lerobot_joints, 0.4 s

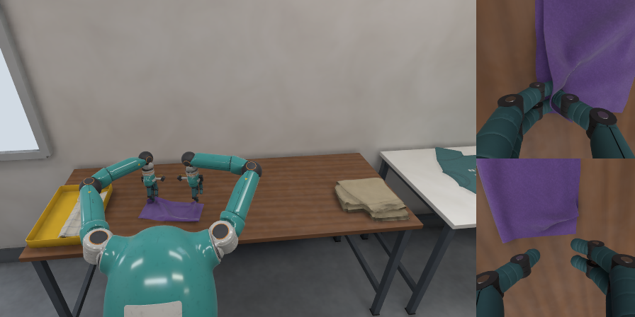R joints 141 62 -85 106 105 -94 83, 503 -121 901, 10 -10 -99, 98 -17 12, 37, tips 0 -28 145, 12 26 147, -12 26 147. L joints 127 53 -81 75 -71 95 -140, 582 122 835, -16 -4 -99, -97 17 15, 0, tips 0 3 145, 12 -4 148, -12 -4 146. Torso joints 293. Base. Camera -756 -212 1877, 85 -8 -52, -9 -100 0
{"right_j1.pos": 140.5, "right_j2.pos": 62.5, "right_j3.pos": -84.6, "right_j4.pos": 106.1, "right_j5.pos": 105.0, "right_j6.pos": -94.1, "right_j7.pos": 83.4, "right_grip.pos": 29, "right_thumb_x.pos": 0.0, "right_thumb_y.pos": -27.6, "right_thumb_z.pos": 145.3, "right_index_x.pos": 11.5, "right_index_y.pos": 26.1, "right_index_z.pos": 146.6, "right_middle_x.pos": -11.5, "right_middle_y.pos": 26.2, "right_middle_z.pos": 146.7, "left_j1.pos": 126.7, "left_j2.pos": 53.1, "left_j3.pos": -80.7, "left_j4.pos": 74.8, "left_j5.pos": -71.4, "left_j6.pos": 95.4, "left_j7.pos": -139.5, "left_grip.pos": 0, "left_thumb_x.pos": 0.0, "left_thumb_y.pos": 3.2, "left_thumb_z.pos": 145.2, "left_index_x.pos": 11.5, "left_index_y.pos": -3.7, "left_index_z.pos": 147.7, "left_middle_x.pos": -11.5, "left_middle_y.pos": -4.3, "left_middle_z.pos": 146.0, "t1.pos": 292.5, "forward.pos": 0.0, "left.pos": 0.0, "turn_left.pos": 0.0}

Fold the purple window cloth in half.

{"right_j1.pos": 138.6, "right_j2.pos": 66.1, "right_j3.pos": -81.9, "right_j4.pos": 102.2, "right_j5.pos": 111.5, "right_j6.pos": -94.0, "right_j7.pos": 77.2, "right_grip.pos": 30, "right_thumb_x.pos": 0.0, "right_thumb_y.pos": -27.6, "right_thumb_z.pos": 145.3, "right_index_x.pos": 11.5, "right_index_y.pos": 26.5, "right_index_z.pos": 146.6, "right_middle_x.pos": -11.5, "right_middle_y.pos": 26.6, "right_middle_z.pos": 146.9, "left_j1.pos": 126.4, "left_j2.pos": 53.1, "left_j3.pos": -80.8, "left_j4.pos": 74.8, "left_j5.pos": -71.6, "left_j6.pos": 95.1, "left_j7.pos": -139.7, "left_grip.pos": 0, "left_thumb_x.pos": 0.0, "left_thumb_y.pos": -22.9, "left_thumb_z.pos": 128.6, "left_index_x.pos": 11.5, "left_index_y.pos": 19.5, "left_index_z.pos": 134.3, "left_middle_x.pos": -11.5, "left_middle_y.pos": 15.4, "left_middle_z.pos": 135.5, "t1.pos": 292.5, "forward.pos": 0.0, "left.pos": 0.0, "turn_left.pos": 0.0}
